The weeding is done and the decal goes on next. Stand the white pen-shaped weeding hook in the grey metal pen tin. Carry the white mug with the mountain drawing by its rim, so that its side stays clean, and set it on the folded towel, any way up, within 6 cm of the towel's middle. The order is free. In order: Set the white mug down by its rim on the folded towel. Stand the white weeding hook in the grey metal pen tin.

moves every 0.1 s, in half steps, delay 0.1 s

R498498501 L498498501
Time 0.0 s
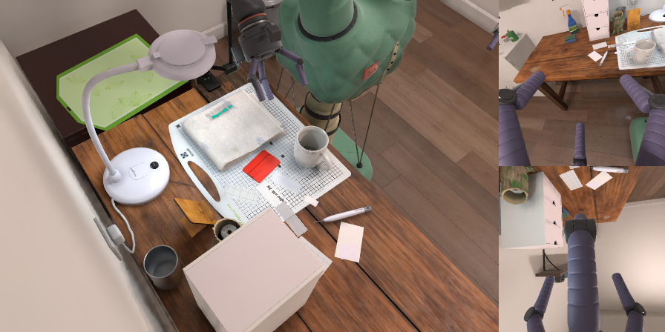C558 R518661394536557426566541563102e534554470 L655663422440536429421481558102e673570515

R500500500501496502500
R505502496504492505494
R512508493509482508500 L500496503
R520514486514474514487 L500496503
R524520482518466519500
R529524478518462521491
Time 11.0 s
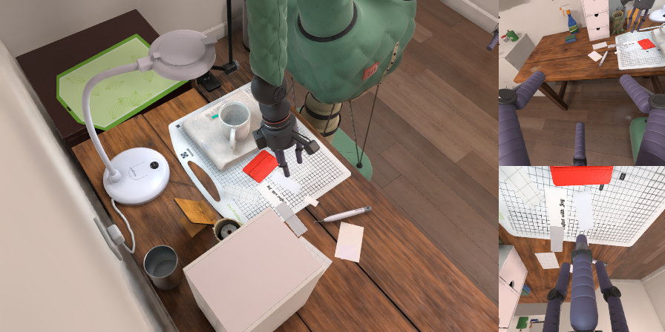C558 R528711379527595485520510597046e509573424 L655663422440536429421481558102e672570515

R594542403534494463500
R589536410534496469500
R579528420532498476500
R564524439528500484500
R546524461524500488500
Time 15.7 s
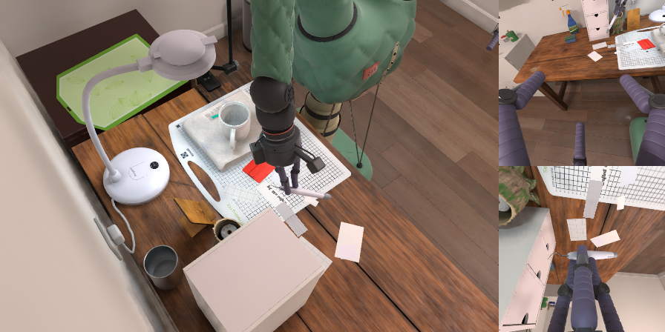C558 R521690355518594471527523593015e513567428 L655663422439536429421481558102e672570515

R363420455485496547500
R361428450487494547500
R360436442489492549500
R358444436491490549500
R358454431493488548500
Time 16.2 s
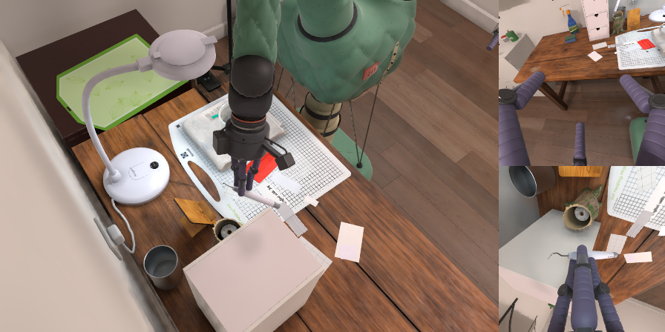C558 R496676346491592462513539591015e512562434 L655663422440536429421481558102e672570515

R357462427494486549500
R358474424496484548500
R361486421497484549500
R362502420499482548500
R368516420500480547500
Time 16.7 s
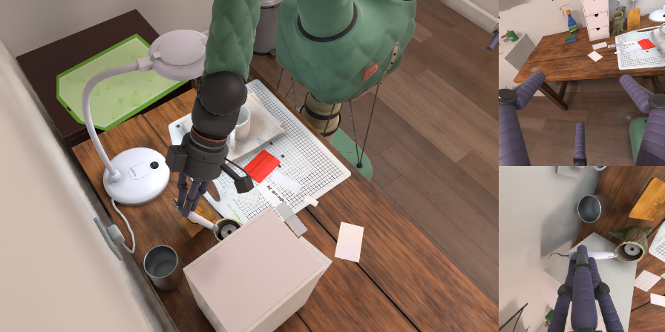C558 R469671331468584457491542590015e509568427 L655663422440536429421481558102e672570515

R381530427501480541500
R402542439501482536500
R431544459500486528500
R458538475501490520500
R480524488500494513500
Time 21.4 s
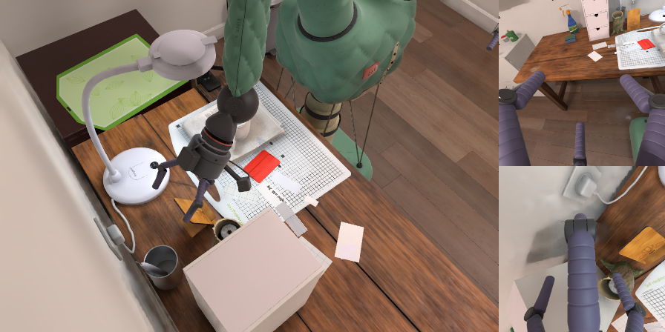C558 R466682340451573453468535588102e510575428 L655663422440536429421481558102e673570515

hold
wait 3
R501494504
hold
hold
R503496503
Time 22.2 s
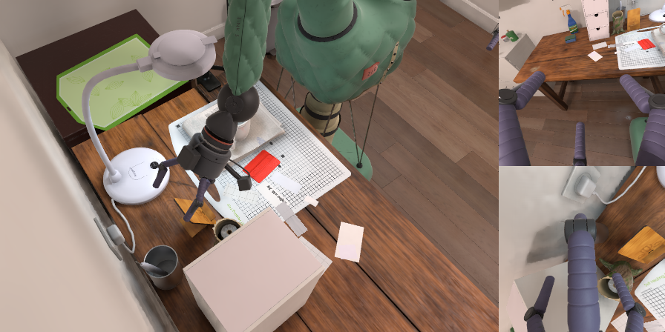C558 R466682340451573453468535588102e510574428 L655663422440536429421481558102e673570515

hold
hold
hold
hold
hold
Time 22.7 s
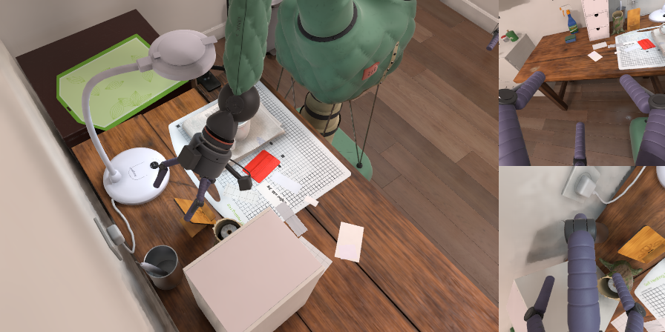C558 R466682340451573453468535588102e510574428 L655663422440536429421481558102e673570515

hold
hold
hold
hold
hold
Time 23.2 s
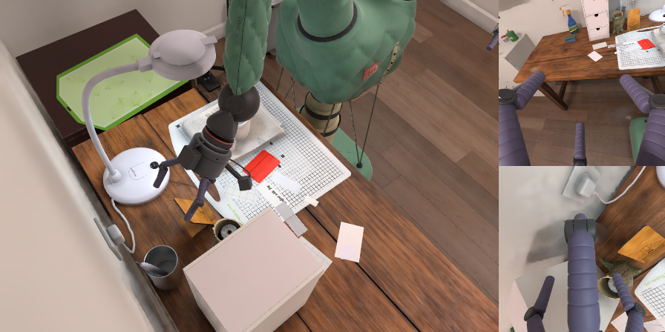C558 R466682340451573453468535588102e510574428 L655663422440536429421481558102e673570515

done
